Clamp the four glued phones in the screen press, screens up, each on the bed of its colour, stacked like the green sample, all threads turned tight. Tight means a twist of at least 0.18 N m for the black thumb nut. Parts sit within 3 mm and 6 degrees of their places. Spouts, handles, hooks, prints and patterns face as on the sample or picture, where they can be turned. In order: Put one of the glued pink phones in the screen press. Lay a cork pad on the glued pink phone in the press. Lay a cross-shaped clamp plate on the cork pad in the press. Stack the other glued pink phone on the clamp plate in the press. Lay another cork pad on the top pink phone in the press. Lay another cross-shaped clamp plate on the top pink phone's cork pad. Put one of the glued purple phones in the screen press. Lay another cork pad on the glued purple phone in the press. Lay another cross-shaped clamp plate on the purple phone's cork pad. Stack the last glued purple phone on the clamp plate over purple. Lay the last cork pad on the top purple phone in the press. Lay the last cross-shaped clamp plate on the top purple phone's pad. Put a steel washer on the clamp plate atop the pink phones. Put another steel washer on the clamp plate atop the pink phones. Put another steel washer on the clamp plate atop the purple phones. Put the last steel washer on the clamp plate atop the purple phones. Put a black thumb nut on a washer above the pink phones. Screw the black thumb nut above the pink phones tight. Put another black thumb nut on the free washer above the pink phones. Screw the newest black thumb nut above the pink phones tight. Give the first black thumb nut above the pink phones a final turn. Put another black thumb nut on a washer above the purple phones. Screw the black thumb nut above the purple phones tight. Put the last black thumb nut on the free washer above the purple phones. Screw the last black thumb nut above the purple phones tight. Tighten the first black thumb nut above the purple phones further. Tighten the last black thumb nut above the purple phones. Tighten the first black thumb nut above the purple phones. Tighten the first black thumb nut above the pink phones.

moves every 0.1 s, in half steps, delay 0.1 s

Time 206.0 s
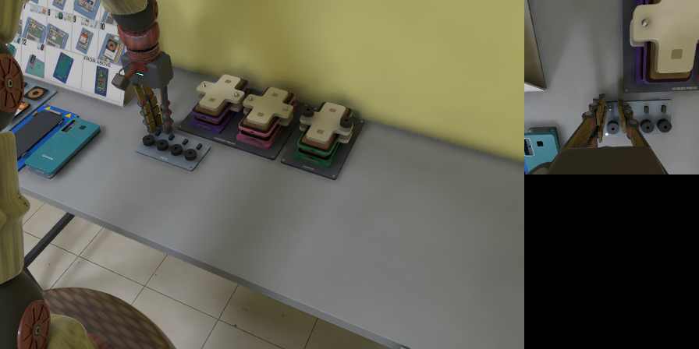C547 R441679458500600500590500457023e438536383

hold
hold
hold
hold
hold
R500490498
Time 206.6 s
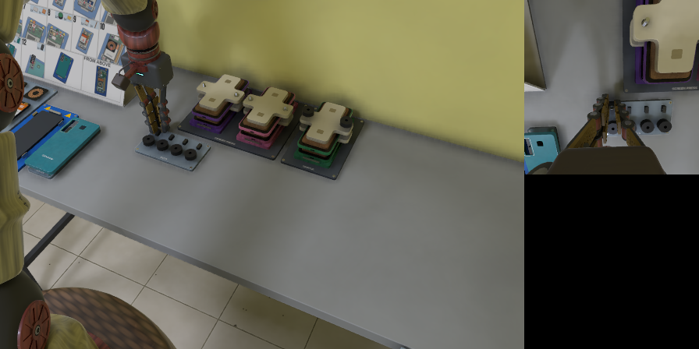C547 R441679458500600500590500457011e438536383

R501486496502500498500
R499482494516500491500
R498486489530500484500
R495488485534500484500
R495492485527500487500
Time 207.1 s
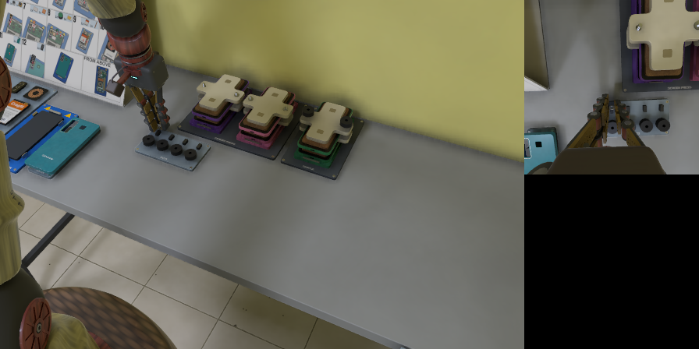C547 R441676457507599513590500457011e436531378

R498498491516500493500
R498502498
R500502500
R500500498
hold
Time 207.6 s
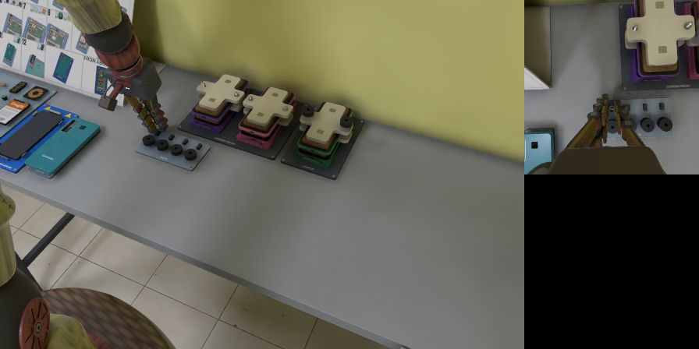C547 R441677456511597523590500457011e433528374

R501500496500500500506
hold
hold
hold
hold
hold
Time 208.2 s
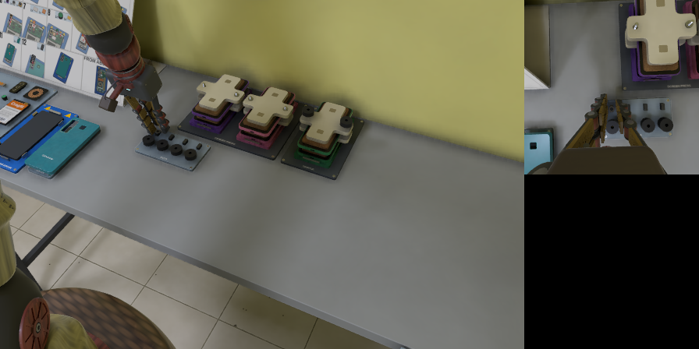C547 R441677456511597522590500457017e433529375

hold
hold
R498494498
R500492498
R501490496500500502500
R502492492489500506500
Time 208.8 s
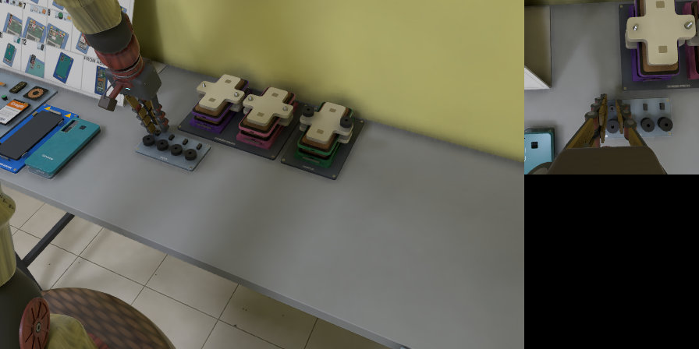C547 R440677456511597522590500457017e433528374

R498496489475500511500
R497500493468500516500
R499502496470500516500
R501500496480500510500
hold
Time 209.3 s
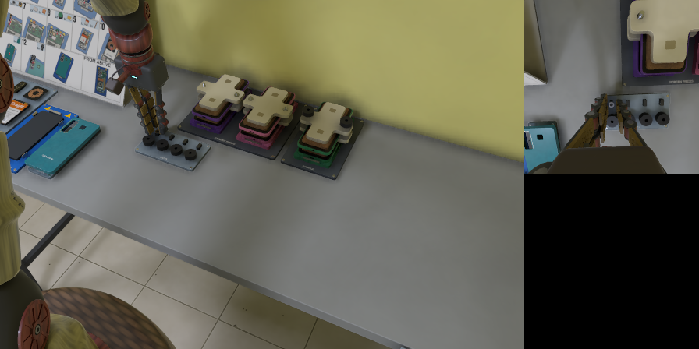C547 R440677455501600502590500457017e436532379

hold
hold
hold
hold
hold
